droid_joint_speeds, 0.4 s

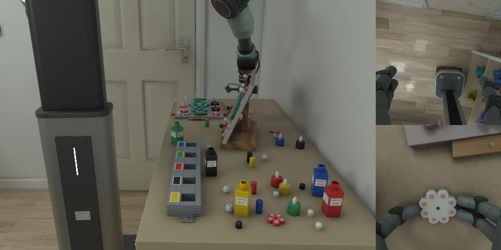R joints -28 48 68 60 -49 -13, 202 -584 4, 0 0 -100, 99 -15 0, 52, tips 0 -35 133, 12 34 134, -12 34 134. L joints 35 -7 79 -6 -115 91, 579 187 287, 0 0 -100, 0 -100 0, 126, tips 0 75 145, 12 -74 147, -12 -74 147. Torso joints 930. Base. Camera -1062 -294 420, 94 -4 -33, -5 -100 0

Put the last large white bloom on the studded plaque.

[0.00, 0.00, 0.01, 0.00, 0.00, 0.00, 0.65, 0.000, 0.006, 0.000, 0.000, -0.007, -0.004, 0.000, -0.004, -0.001, 0.00, 0.00, 0.00, 0.00, 0.00, 0.00, 0.00, 0.000, 0.000, 0.000, 0.000, 0.000, 0.000, 0.000, 0.000, 0.000, 0.000, 0.000, 0.000, 0.000]
